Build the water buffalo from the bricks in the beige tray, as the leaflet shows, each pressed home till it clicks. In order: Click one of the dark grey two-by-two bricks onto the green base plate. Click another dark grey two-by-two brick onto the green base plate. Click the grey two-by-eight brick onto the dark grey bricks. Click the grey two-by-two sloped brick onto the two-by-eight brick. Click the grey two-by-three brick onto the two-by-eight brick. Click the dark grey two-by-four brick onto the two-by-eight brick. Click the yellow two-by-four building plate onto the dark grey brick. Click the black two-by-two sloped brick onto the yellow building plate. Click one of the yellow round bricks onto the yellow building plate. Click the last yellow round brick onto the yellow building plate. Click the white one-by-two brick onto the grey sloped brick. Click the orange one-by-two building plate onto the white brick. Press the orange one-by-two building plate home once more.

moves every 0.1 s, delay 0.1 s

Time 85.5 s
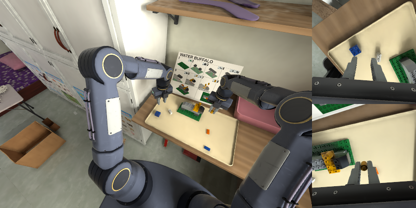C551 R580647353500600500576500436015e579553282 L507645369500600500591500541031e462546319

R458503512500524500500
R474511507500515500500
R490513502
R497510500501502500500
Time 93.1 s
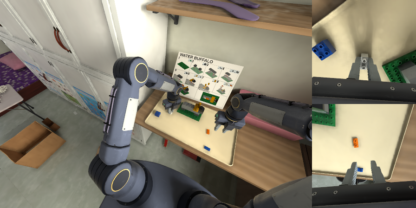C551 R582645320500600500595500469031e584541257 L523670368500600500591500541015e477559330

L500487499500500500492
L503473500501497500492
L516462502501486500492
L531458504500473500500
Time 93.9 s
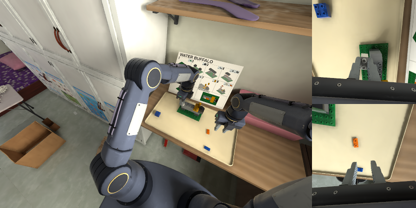C551 R582645320500600500595500469031e584541257 L543650371500600500560500580014e488557324

L517502502500492499500
L507506501
hold
hold
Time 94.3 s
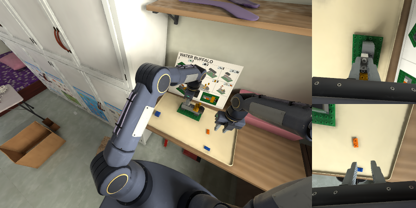C551 R582645320500600500595500469031e584541256 L550651372500600500551500586014e495562324

L499500499
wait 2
L499500500
L499501500
L499502499
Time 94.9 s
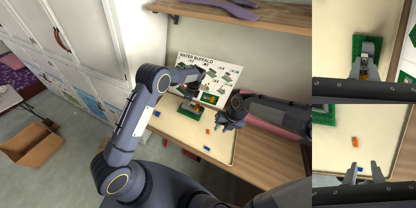C551 R582645320500600500595500469031e584541256 L550651372500600500551500586014e495562324

L499502499
L499502499
L499503499
L499504499
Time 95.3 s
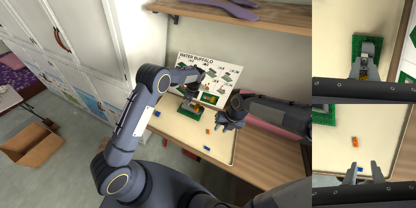C551 R582645320500600500595500469031e584541256 L550653372500600500551500586014e495563324

L499505499
L499507499
L499507499
hold
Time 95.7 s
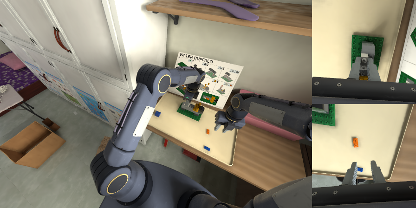C551 R582645320500600500595500469031e584541257 L550654372500600500551500586014e496563325

hold
L499503499
L499500499500500500510
hold
R499499499
hold
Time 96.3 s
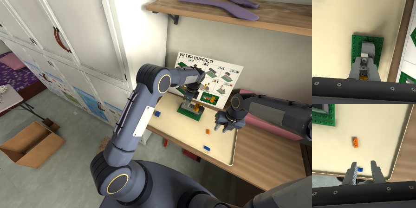C551 R582645320500600500595500469031e584541257 L550654372500600500551500586014e496563325

hold
hold
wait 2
R498507505 L496485498
R496515511 L489473496
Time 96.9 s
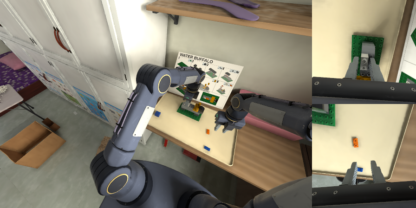C551 R582645320500600500595500469031e584541256 L550654372500600500551500586024e496563325

R493524518 L469469490e471473490
R492529523 L448474484e457466486
R493527520 L436479480e450464481
R495521515 L433482478e449468477
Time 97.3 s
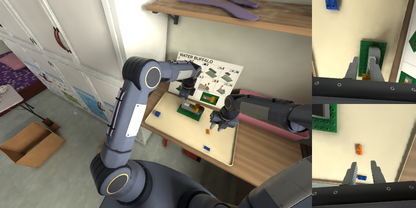C551 R580655327499600500595500469031e584545267 L538643369501600500551500586024e484553320

R497513509 L433484477e450474475
R498509505 L434485478e451478473
R499504502 L442487481500500501500e458484475
L453490485
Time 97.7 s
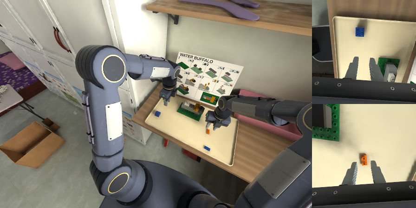C551 R579661332500600500595500469031e584550274 L511636360501600500551499586024e463540309

L468495489
L481499493
hold
L498500499
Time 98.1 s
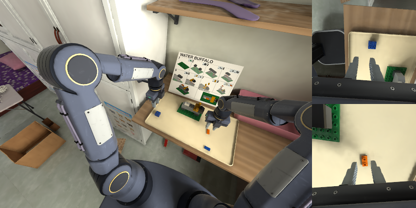C551 R579662332500600500595500469031e584550275 L497634356500600500552499586024e453537303

hold
hold
R500509499500500500497
R500518500
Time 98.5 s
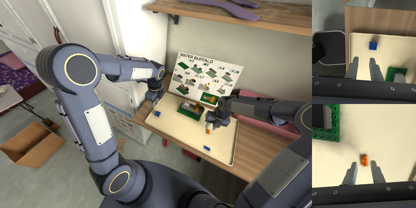C551 R579662332500600500595500469031e584550275 L496634356500600500552500586024e453537303

R501520499
R500516499
R500510499
R500506499501500499497 L499499499
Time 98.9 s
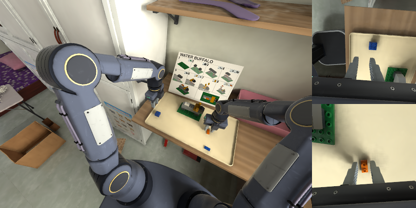C551 R579670332500600500595500469028e585553279 L496634356500600500552500586024e453537303

hold
R499500499500500500497
hold
R500499500500500500497
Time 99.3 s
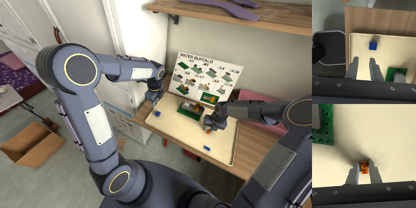C551 R579671332500600500595500469022e584554280 L496634356500600500552500586024e453537303

hold
R499500499500500500497
hold
R500499499500500500497
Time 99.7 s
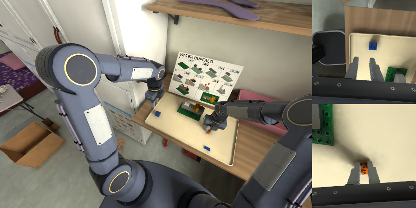C551 R579671332500600500595500469016e584554280 L496634356500600500552500586024e453537303

hold
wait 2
R500487499500500500492
R499472499500497500492
R498452501501483500492
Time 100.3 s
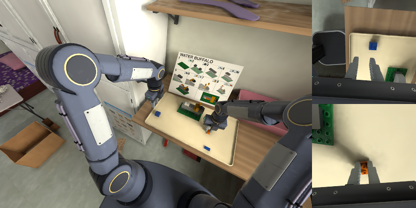C551 R579669332500600500595500469015e584553279 L496634356500600500552500586024e453537302

R495444505500468500500
R485449520500459500500
R473466536499457500500
R464482548499456500500
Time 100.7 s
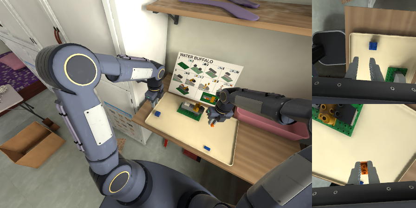C551 R577649336500600501600500506015e585547271 L496634356500600500552500586024e453537303

R461492553500456500500
R461497552501458500500
R462499550501460500500
R469502540501469500500
